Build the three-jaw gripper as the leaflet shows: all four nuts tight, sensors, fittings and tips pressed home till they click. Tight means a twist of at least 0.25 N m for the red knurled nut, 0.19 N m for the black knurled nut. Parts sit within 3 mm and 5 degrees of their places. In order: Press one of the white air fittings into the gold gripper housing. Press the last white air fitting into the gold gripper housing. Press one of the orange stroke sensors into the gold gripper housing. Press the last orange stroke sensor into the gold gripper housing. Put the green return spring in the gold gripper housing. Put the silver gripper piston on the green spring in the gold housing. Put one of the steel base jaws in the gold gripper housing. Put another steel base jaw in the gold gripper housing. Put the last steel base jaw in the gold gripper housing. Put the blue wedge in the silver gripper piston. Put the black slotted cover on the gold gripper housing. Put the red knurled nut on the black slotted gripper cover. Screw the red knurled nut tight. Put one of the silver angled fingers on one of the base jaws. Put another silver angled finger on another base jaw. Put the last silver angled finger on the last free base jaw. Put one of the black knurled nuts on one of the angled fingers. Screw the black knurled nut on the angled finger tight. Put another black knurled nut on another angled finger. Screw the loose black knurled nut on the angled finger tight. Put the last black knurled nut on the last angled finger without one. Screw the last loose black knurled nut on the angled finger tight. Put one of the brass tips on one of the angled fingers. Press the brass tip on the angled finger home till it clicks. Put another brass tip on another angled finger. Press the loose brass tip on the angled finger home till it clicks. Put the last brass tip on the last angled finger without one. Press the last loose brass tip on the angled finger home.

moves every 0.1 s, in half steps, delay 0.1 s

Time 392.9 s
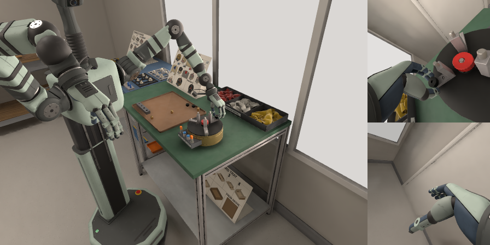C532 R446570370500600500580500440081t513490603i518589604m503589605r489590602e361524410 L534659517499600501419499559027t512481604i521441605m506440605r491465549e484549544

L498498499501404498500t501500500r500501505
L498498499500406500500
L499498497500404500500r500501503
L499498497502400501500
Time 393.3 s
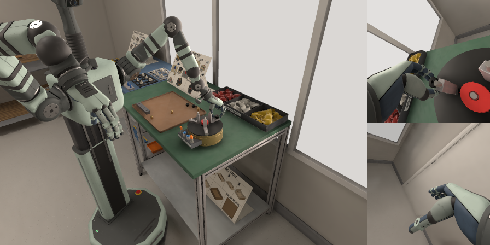C532 R446570369500600500580500440081t513490603i518589604m503589605r489590602e361524410 L534659517499600500400499499028t512481604i520441605m506440605r491466554e484546531

L501498498502396501500
L498500499503390499500
L498500499503390499500
L498500499500394500500
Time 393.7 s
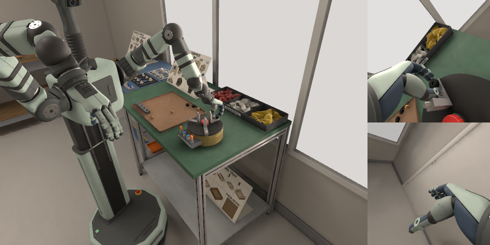C532 R446570369500600500580500440081t513490603i518589604m503589605r489590602e361524410 L535658517500600501429500430028t513481604i520440605m506440605r491466555e485551512

L498502499499412502500
L497502501500444500500
L497500501500476500500
L496498501500492500500
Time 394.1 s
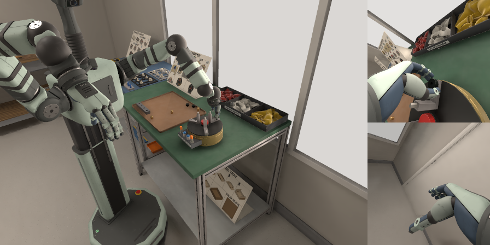C532 R446570369500600500580500440081t513490603i518589604m503589605r489590602e361524410 L535659517500600501485501401028t513481604i520440605m506440605r491466555e488560506

hold
hold
hold
L501500498498504499500t500498500i500503500m500503500
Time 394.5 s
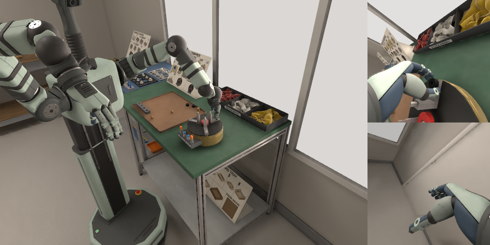C532 R446570369500600500580500440081t513490603i518589604m503589605r489590602e361524410 L534658517500600501488501401028t513481604i520440605m506440605r491466555e488561506

L501498498498510499500t500495500i500505500m500505500
L500496500500518500500i500505500m500505500
L499498502500526500500t500496500i500506500m500505500
L497500501500542500500t500498500m500501500
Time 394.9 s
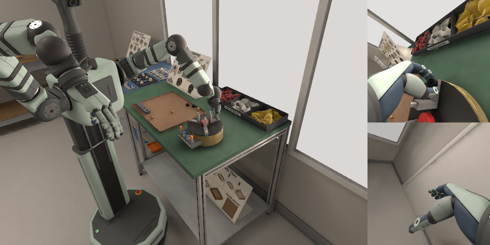C532 R446570369500600500580500440081t513490603i518589604m503589605r489590602e361524410 L535658517500600500481500402021t513477604i520445606m506444606r491466555e488560506

L497498501500560500500t500492498i500504499m499505498r500500499
L499498502500584500500t501482494i499507497m499508496r500500497e491464533
L499500502498596499500t501482494i499507497
L497498503499584497500t501482494m500508497
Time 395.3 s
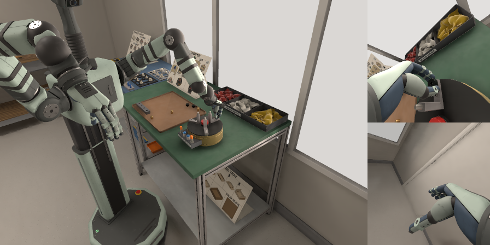C532 R446570369500600500580500440081t513490603i518589604m503589605r489590602e361524410 L535659516499600501440500420017t513476604i520448605m505446605r491466554e486553510

L499498504501566498500t501480493i499508497m500509496r500500498
L501498503500558500500t500478492i499510497m500510496r500500498
L501498503500556500500t500477491m500511496r500500498
L501498504499554497500m500510496r500500498
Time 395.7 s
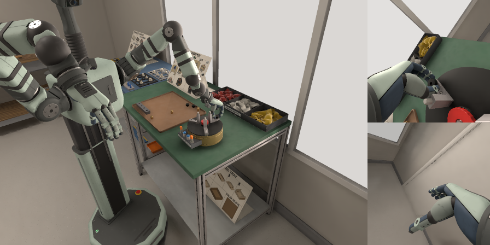C532 R446570369500600500580500440081t513490603i518589604m503589605r489590602e361524410 L535659516500600501407500463016t514475604i520448605m505446605r491466551e485548520

L501498504499554497500r500499498
L501498504500554500500t500478492i498508497r500499498
L503498503500556500500t499480492m499509496r500499498
L503498503500556500500t499481493i498507497r500499498
